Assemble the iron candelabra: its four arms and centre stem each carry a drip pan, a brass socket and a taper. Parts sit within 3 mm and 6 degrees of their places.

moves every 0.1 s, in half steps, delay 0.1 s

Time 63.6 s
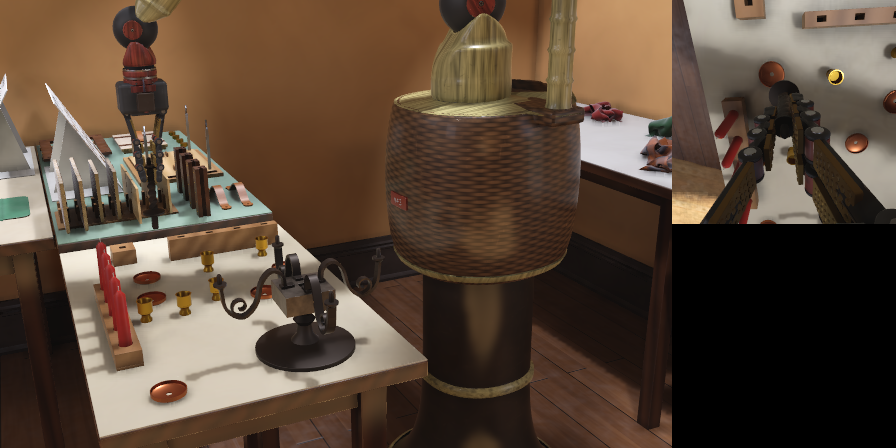C519 R410596619499600501593500537013e488455626

R580466419
R580466419
R579468420
R579470420
R580470419
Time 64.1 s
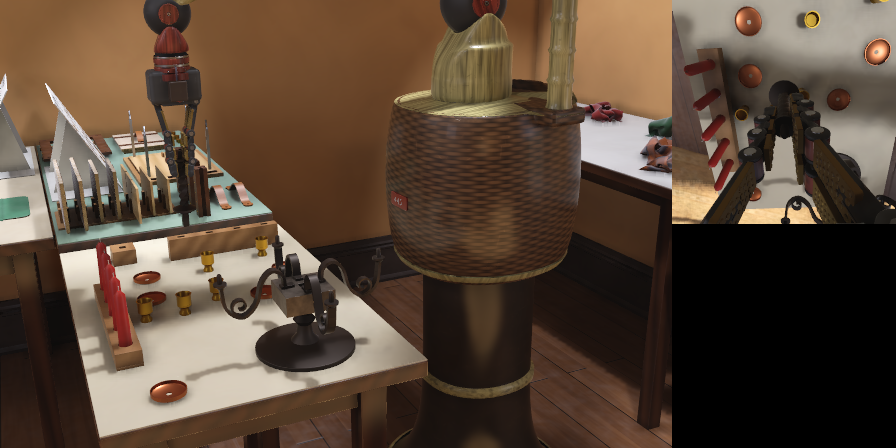C519 R429588598499600501593500537013e501444617

R580470419499502498500
R580472419
R580474419
R580476419
R579478420
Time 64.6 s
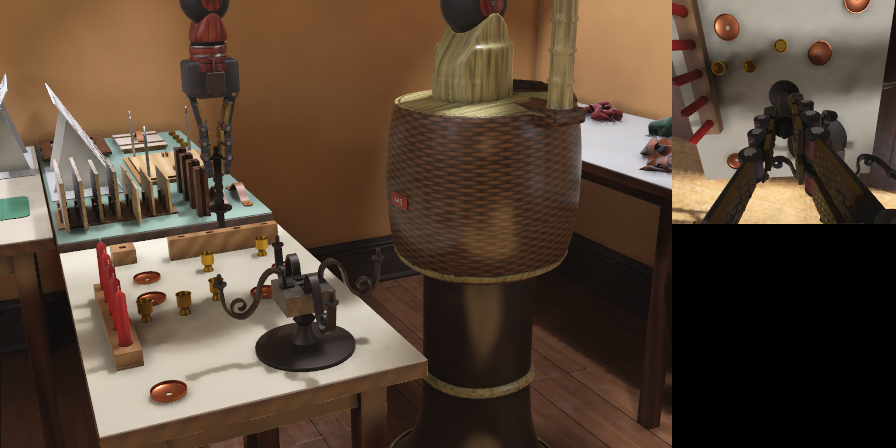C519 R450582577499600501593500536013e515437608

R579480420
R582484421
R582486421
R582494421
R579502420
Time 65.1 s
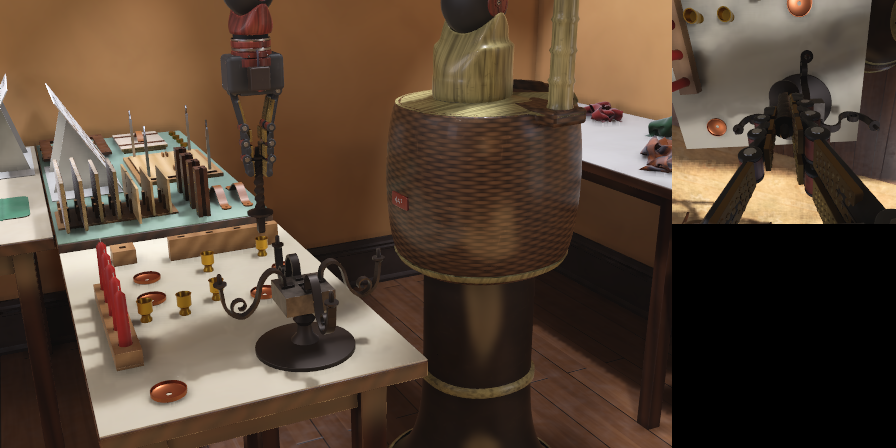C519 R470579556499600501593500536013e527433601

R568516432
R553528447
R530544470
R511552488499502498500
R501546502
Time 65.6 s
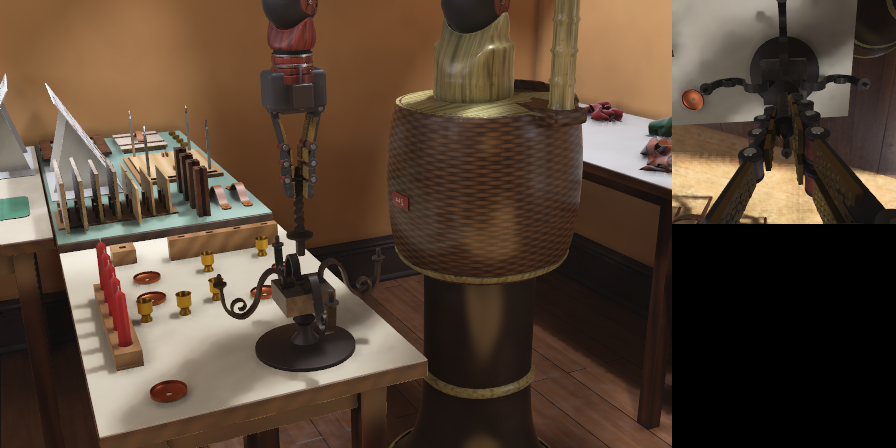C519 R485584540499600501593500537013e531436591

R499530503
R501510502
hold
hold
hold
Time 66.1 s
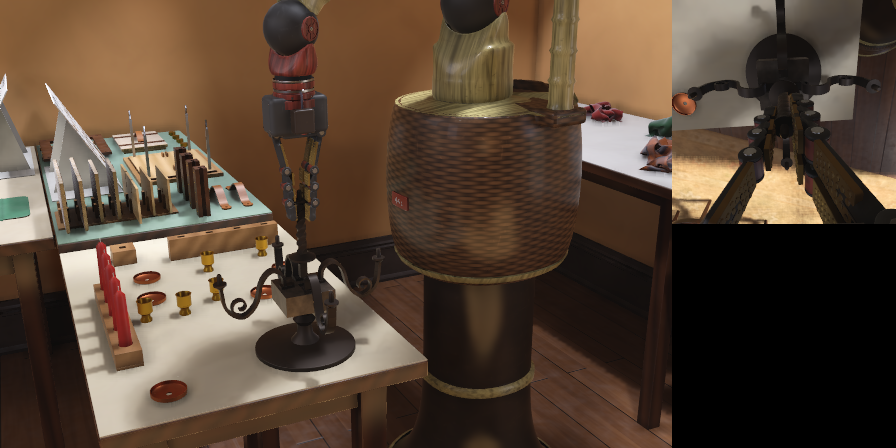C519 R485592540500600501593500536013e528440588

hold
hold
R498496504
R497496507
hold
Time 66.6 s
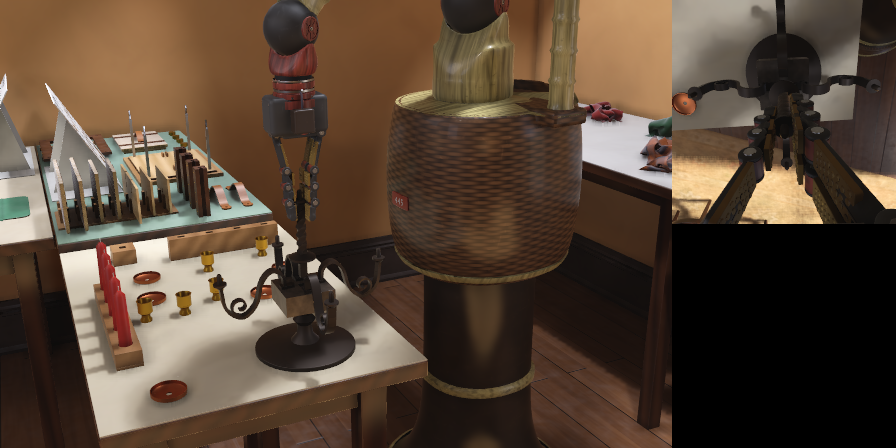C519 R485592540500600501593500536013e528440588

hold
hold
R502502503
R502510503
R502514503
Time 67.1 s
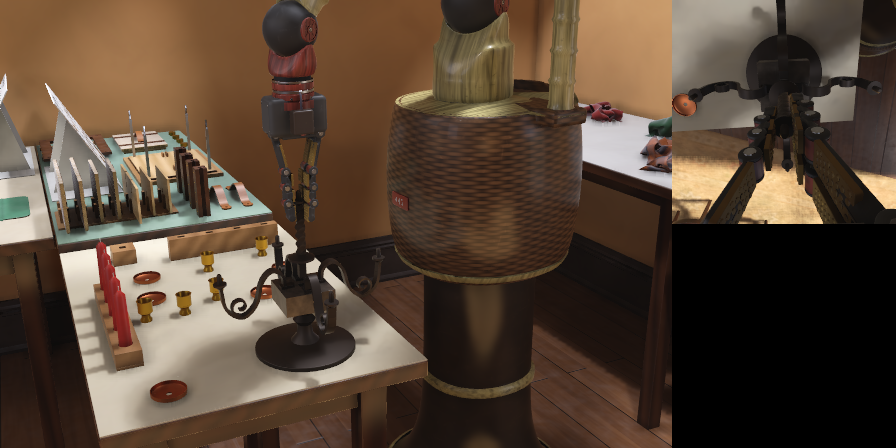C519 R485593541500600501593500536013e528440588

R501512502
R501510502
R502508503
hold
hold
